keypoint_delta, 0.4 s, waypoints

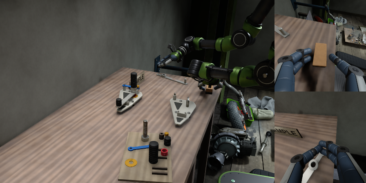R 146 528 1573, -82 57 9, 11 0 99, 0, tips 0 -3 143, 12 5 145, -12 5 145. L 396 562 1303, 21 68 70, 96 0 -29, 46, tips 0 32 145, 12 -31 146, -12 -31 146. Base. Camera 596, 0 41 91, 100 0 0

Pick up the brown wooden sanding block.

R500500500t500499501i500501500m500501500 L502510505504501500495501502t500500500i500500500m500500500 B500500500
